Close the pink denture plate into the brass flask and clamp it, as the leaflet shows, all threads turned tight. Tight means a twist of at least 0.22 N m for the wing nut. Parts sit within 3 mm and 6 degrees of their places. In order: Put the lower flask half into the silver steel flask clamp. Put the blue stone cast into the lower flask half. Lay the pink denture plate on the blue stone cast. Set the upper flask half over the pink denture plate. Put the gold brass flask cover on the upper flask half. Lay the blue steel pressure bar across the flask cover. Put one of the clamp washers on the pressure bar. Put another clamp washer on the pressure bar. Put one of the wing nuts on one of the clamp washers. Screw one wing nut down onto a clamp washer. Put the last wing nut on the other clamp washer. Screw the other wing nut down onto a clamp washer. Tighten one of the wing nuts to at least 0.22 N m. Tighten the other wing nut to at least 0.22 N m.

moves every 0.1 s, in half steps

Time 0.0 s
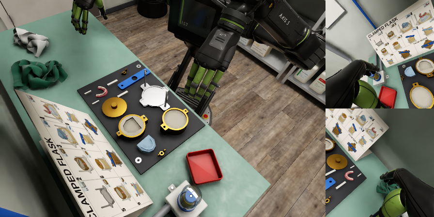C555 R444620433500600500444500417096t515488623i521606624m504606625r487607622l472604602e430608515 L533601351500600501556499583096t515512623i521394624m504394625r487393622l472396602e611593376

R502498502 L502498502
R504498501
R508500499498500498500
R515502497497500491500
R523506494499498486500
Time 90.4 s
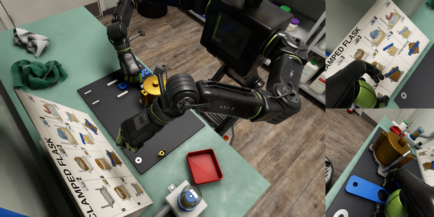C555 R480678417500600500553500415020t516522606i517570607m507543572r490540564l479539557e477626509 L492636321501600500595499533037t515479624i524428626m506427626r490460566l479461559e587609339

Rt501510497i501490497m500500497r500500497l501501497
Rm500500497r500500497
Rm500500497l500500498
Rm500500497r500500497l500500498
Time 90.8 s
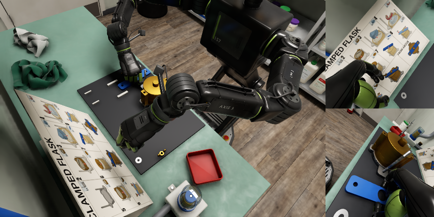C555 R480678417500600500553500415020t516522607i517570607m507543568r490540560l479540554e477626509 L492636321501600500595499533037t515479624i524428626m506427626r490460566l479461559e587609339

hold
Rm500500497r500501497l500501498
R502490500
R502476500m500500497l500501498
R502454500m500501498r499501499
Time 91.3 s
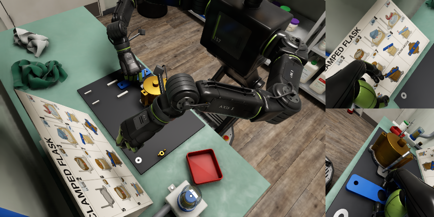C555 R480677417500600500553500415019t517522606i517570608m507543565r490541557l479541552e477625509 L492636321501600500595499533037t515479624i524428626m506427626r490460566l479461559e587609339

R504436501
R504432501
R502444500m500501499r500501499l500501500
R502462498
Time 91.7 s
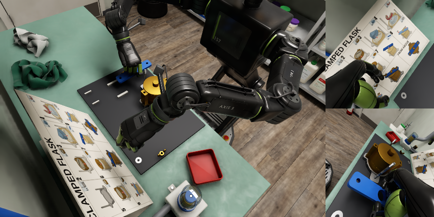C555 R480664417499600500553500415019t517523606i517570608m507544563r490542557l478541551e477621509 L492636321501600500595499533037t515479624i524428626m506427626r490460566l479461559e587609339

hold
hold
R502494500
hold
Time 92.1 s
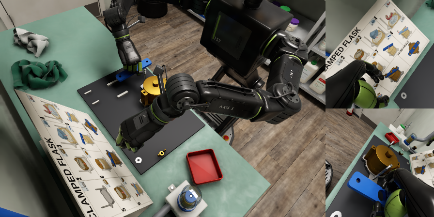C555 R480663417500600500553500415019t517523607i517570608m507545563r490542556l478542551e477621509 L492636321501600500595499533037t515479624i524428626m506427626r490460566l479461559e587609339

R502486500
R502472500
R505454497500504500500e499480494
R509440496500510500500e500472498
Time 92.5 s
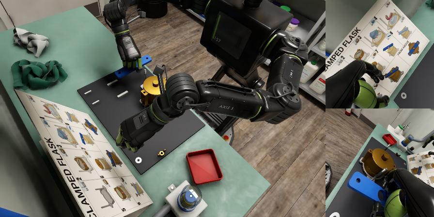C555 R480658417500600500552500414019t517523607i517570608m507545563r490542556l478542551e477619509 L492636321501600500595499533037t515479624i524428626m506427626r490460566l479461559e587608339

R519440487498524502500e502468500 L504498501
R529454475497546504500
R534470468497560506500
R537482464497564506500
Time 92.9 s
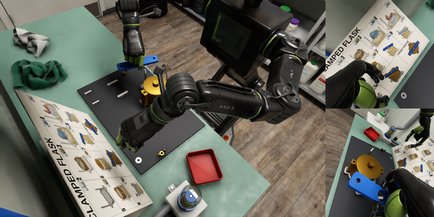C555 R486648411497600499518499402019t517523607i517570608m507545563r490542556l478542551e478612509 L492636322501600500595499533037t515479624i524428626m506427626r490460566l479461559e587609339

R539488464497566504500
R539490464497566504500
R537492464499566506500t499508498r500501499
R537492464499566506500
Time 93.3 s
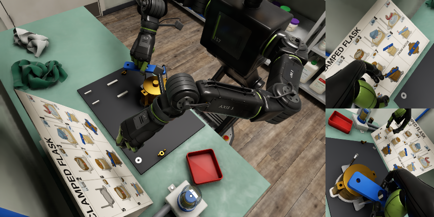C555 R494647403493600500469498405019t517523607i517570608m507545563r490543556l478542551e477605500 L492636321501600500595499533037t515479624i524428626m506427626r490460566l479461559e587609339

R537490462499566506500
R537490464499566504500e517454391
R535490466501564504500
R532492469501556504500
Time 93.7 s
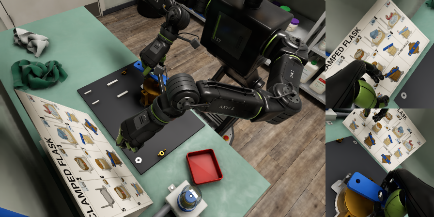C555 R501646395491599504429496430019t517523607i517570608m507545563r490543556l478542551e480596478 L492636321501600500595499533037t515479624i524428626m506427626r490460566l479461559e587608339

R524500478501542504500
R514508488502526502500
R507508497500512500500
R504502501500504500500
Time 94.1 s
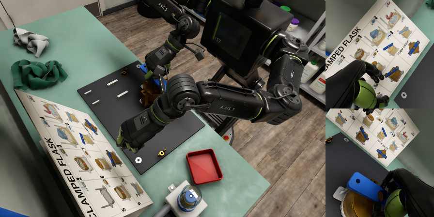C555 R504648392491599506418496443019t517523607i517570608m507545563r490543556l478542551e484594466 L492636321501600500595499533037t515479624i524428626m506427626r490460566l479461559e587609339

hold
R502496502
hold
hold
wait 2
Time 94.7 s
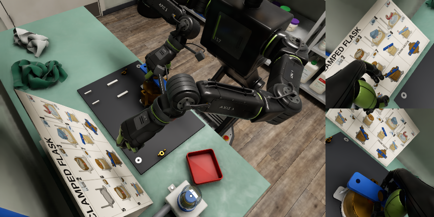C555 R504648392490599507418496443019t517523607i517570608m507545563r490543556l478542551e484594465 L492636321501600500595499533037t515479624i524428626m506427626r490460566l479461559e587609339

R499496504
hold
R501496504
hold
hold
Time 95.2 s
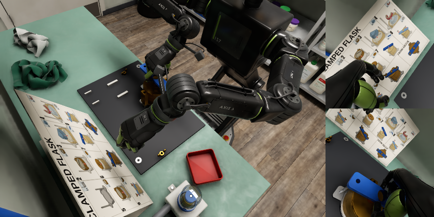C555 R504648393490599507418496443019t517523607i517570608m507545563r490543556l478542551e484595466 L492636321501600500595499533037t515479624i524428626m506427626r490460566l479461559e587609339

hold
R502498502500502498500
R502502500501502496500
R502504500
R502504502500500498500
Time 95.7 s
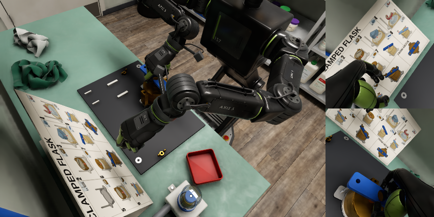C555 R504649392492599507417498444019t517523607i517570608m507545563r490543556l478542551e484595466 L492636321501600500595499533037t515479624i524428626m506427626r490460566l479461559e587609339

R502502502i502490495
R502502502
R502502502
R502502502
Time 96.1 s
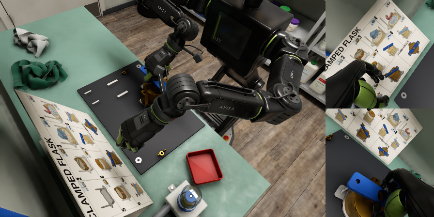C555 R504651392493599507417498444019t517523607i517569608m507545563r490543556l478542551e483596466 L492636321501600500595499533037t515479624i524428626m506427626r490460566l479461559e587609339

R502504502
R502506502
R502506502
R502504500
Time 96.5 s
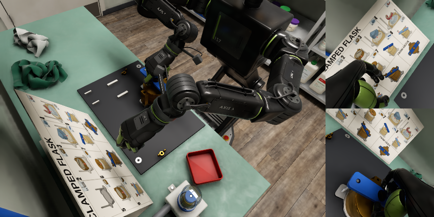C555 R504653393493599507417498444019t517523607i517569608m507545563r490543556l478542551e483597465 L492636321501600500595499533037t515479624i524428626m506427626r490460566l479461559e587609339

R502506500
R502506502
R502506502
R502506502
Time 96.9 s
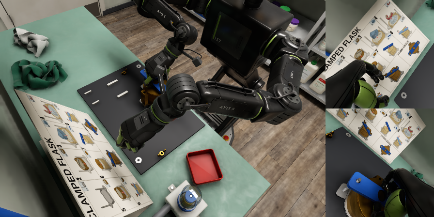C555 R504655392493599507417498444019t517523607i517569608m507545563r490543556l478542551e483599465 L492636321501600500595499533037t515479624i524428626m506427626r490460566l479461559e587609339

R502506502
R502504502e500500500
R502502502e500498500
R502500502
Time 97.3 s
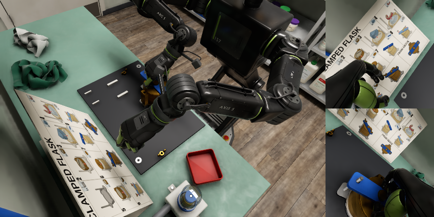C555 R504657392493599507417498444019t517523607i517569608m507545563r490543556l478542551e483599465 L492636321501600500595499533037t515479624i524428626m506427626r490460566l479461559e587609339

hold
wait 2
Lt500501500i500498500m500501499
Lt500508501i499490501m499510494
Lt500519501i496479501m499522479
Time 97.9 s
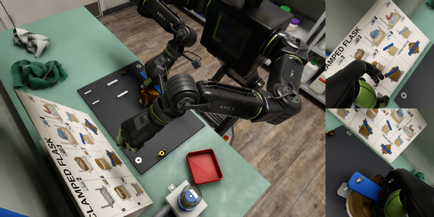C555 R504657392493599507417498444020t517523607i517569608m507545563r490543556l478542551e483599465 L492636321501600500595499533037t515479624i524426626m506428625r490460566l479461559e587608339

Lt500527500i494475500m499527461
Lt500526498i493480498m500518457
Li498487497m500507473
Li497494498m501502490
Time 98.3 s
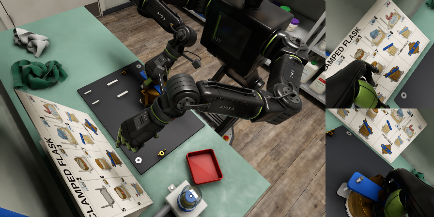C555 R504657392493599507417498444020t517523607i517569608m507545563r490543556l478542551e483599465 L492636321501600500595499533068t515510624i517398625m505456578r490460566l479461559e587608339

Lm501500496
Li498498499
Lm500499498
R502500502t500504499i501495498
Rt500500501i500499500
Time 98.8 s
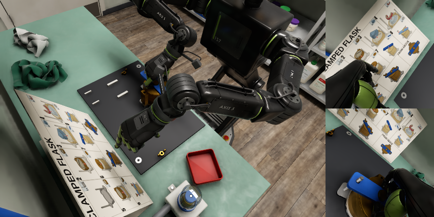C555 R504657392493599507417498444020t517523607i517570607m507545563r490543556l478542551e483599465 L492636321501600500595499533071t515512623i515396624m506456574r490460566l479461559e587608339

Rt500498500i500502500
Rt499496500i499504500
Rt497493500i499508500m500499503r500499502l500499501
Rt498494500m500499507r500497503l501498505
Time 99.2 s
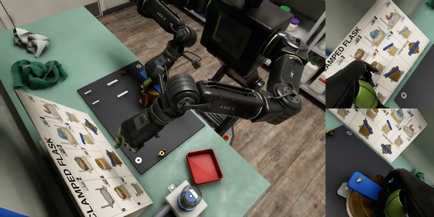C555 R504657392493599507417498444028t515517607i516576608m507544564r490542557l478541552e483599465 L492636321501600500595499533071t515512623i515396624m506456574r490460566l479461559e587608339

Rt499495500i500504500m500498507r500499505l500499503
Rm500499507r500499503l501499506
R501490504498498500500t501499499m500500505r500501505l501499504 L502506502500506500500t500485501i500512501
R499476506498496500500r500499505 L502518502500516502500t500484500
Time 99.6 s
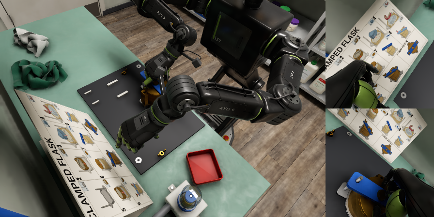C555 R504657393493600507418498443031t515514607i516578608m507543572r490541561l479540557e483599465 L492637321501600500595499531067t515509624i515398625m506456574r490460566l479461559e587609339

R496468511500484500500t501505499i500495500m500501502r500499505l500499502 L502536502500528502500t500486498i500512500
R492470523500464500500t501505499 L504556503500540502500t500490493i500511489e507534493
R487474536498448498500i500495500l500500501 L502574500499548504500t501488485i500512483
R482474545499436496500t501505500i500496500 L502586500501554504500t501490485i501511484
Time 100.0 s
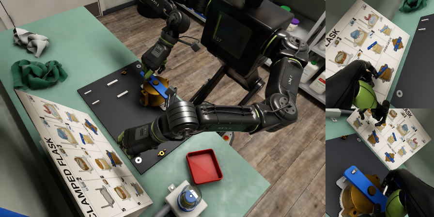C555 R502650398492600504439498421024t516519606i517573608m507544574r490540566l478539559e479598478 L492651321499600500600501498034t516487614i515420612m506456574r490460566l479461559e588616338

R479476549499430496500 L501588504501550504500t501489489i501509491
R479476549499428496500 L501578504501542504500t500495496i501503497
R481476549499428496500t500498500 L502562502500530502500t500490497i501508497m500500498r500500498l500500499
R481474547501428496500t500501499i501496498m500500499r500500498l500500499 L502544500500518502500t500496499i500504500m501500500r500500501l500500501
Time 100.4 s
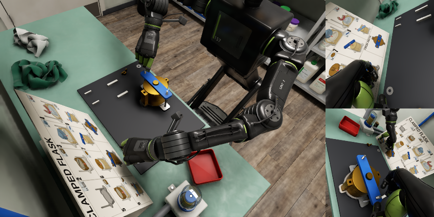C555 R497645409494600500488499401021t517522607i517570608m507544574r490540566l479539560e477605502 L492667322497600501595503470020t516478606i517428606m506456573r490460565l479461559e584627340

R482474545501426496500t500498500i500499500m500499500r500501500l501500500 L504526501i500503501r500500501l500500501
R480476545501426496500t500503499i500497499m500500499r500500499l500500499e507522542 L504510501500502500500m500500501
R480480545501426496500t500501500i499502501m500500501r500500501l500500501e504518523 Lt501499500i501505499m500500499r500500499l500500499
R482482545501426496500e501514508 Lt501500501i500501500m499500500r499500500l500501500
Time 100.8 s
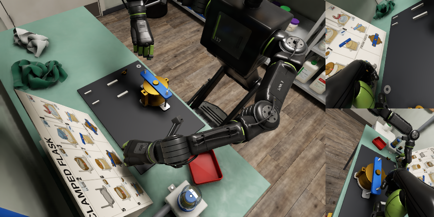C555 R492641418497600497542499409018t516523606i517569607m507544574r490540566l478539559e479610513 L492670321497600502595503468017t517476606i517432607m506456574r490460566l479461559e584629341

R479484547503426496500 Li500499500
R480486545504426499500i500501500 Lm500500501
R482486545504426499500
R482486545504426499500 Lr501500500l500499500
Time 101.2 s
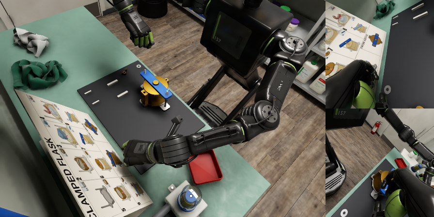C555 R487637429500600497583499444019t516523606i517570608m507544574r490540566l478539560e478612511 L492670321497600501595503469019t517477607i517429607m506456574r489460566l478462560e584629341

R482486544504428499500 L504498501
R485488540506434501500e493494460
R488490532506446501500e496488467
R492492523504460501500
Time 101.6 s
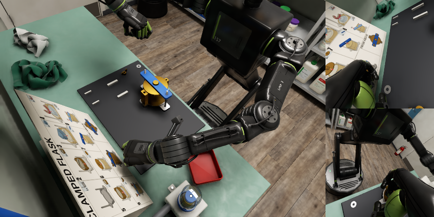C555 R484635436501600499599499485019t516523606i517570608m507544574r490540566l478539560e477611504 L492670321497600501595503469019t517477607i517429607m506456574r490460566l478461560e584629341

R497496516504476501500
hold
hold
R502498500
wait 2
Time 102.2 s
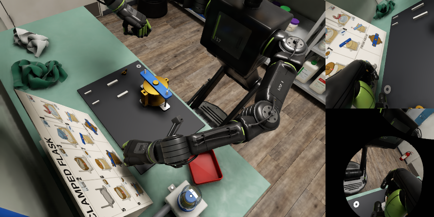C555 R483635438501600500600499492019t516523606i517570608m507544574r490540566l478539560e476611503 L492670321497600501595503469019t517477607i517429607m506456574r490460566l478461560e584629341

hold
R504498499
hold
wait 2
L502514502
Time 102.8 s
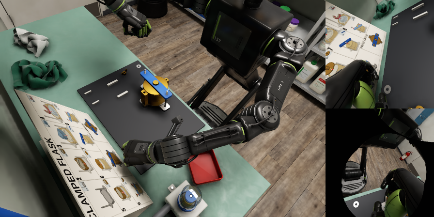C555 R483635437501600500600499492019t516523606i517570608m507544574r490540566l478539560e476611502 L492670321497600501595503469019t517477607i517429607m506456574r490460566l478461560e584629341

L500530502
L500536502
L500530502
L502520500
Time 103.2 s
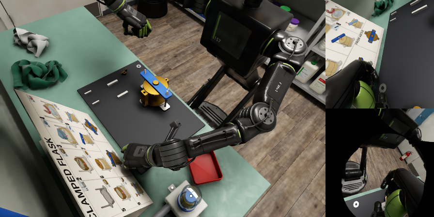C555 R483635437501600500600499492019t516523606i517570608m507544574r490540566l478539560e476611502 L491677322497600502595503469019t517477607i517429607m506456574r490460566l478461560e583632342

L502512500
hold
hold
Lt500495500i500505501
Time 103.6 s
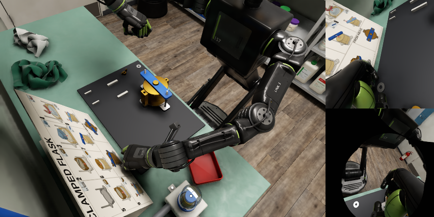C555 R483635438501600500600499492019t516523606i517570608m507544574r490540566l478539560e476611502 L491679322497600501595503469019t517477607i517429607m506456574r490460566l478461560e583633342

hold
hold
Li501506500
hold
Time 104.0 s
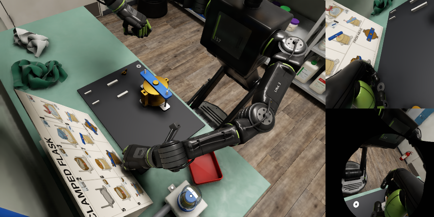C555 R483635437501600500600499492019t516523606i517570608m507544574r490540566l478539560e476611502 L491679322497600501595503469011t517472607i518436608m506456574r490460566l478461560e583633342

Lt500498500i501506500
Lt500497500i500506500
L504498501500500498500t500497500
Lt500501499i500502499
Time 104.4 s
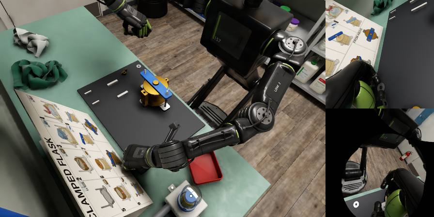C555 R483635438501600500600499492019t516523606i517570608m507544574r490540566l478539560e476611502 L491678322498600502595503469008t517471607i518440609m506456574r490460566l478461560e582633342

L504500501t501498498i501504497m500500499r500500499l501500499
Lt501495497i501506496m500500497r500500497l501500497
Lt500493497
Lt500494497i501507496m500500497r500500497
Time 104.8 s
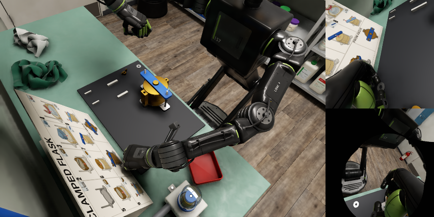C555 R483635437501600500600499492019t516523606i517570608m507544574r490540566l478539560e476611502 L491679322498600502595502469007t518470607i518439609m506456572r491460563l479461557e582633342

Lt500495497m500500497r500500497l500500498
Lm500500497l501500498
Lm500500497r500500497l501500498
Lm500500497r500500497l500499498
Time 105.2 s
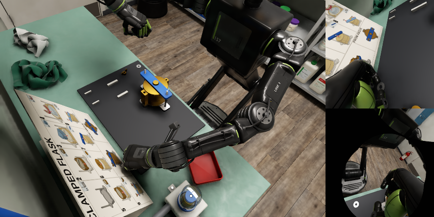C555 R483635437501600500600499492019t516523606i517570608m507544574r490540566l478539560e476611502 L491679322498600502595502469007t518470607i518439609m507456568r491460560l479460555e582633342

hold
Lm500500497r499499497l500500498
L502496502m500500497l500499498
L503484505500502502500
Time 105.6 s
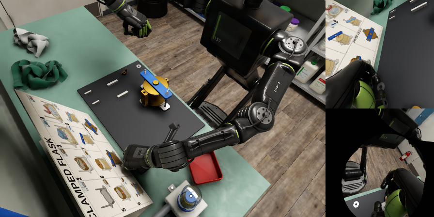C555 R483635437501600500600499492019t516523606i517570608m507544574r490540566l478539560e476611502 L491678322498600502595502468007t518470607i518439609m507456564r490459557l479459552e582633342

L508470512500504502500e508482489
L517462531500510500500m500499499r500498499l500499499e521486485
L525458551500516500500e526494482
L532454571500520500500e534494480
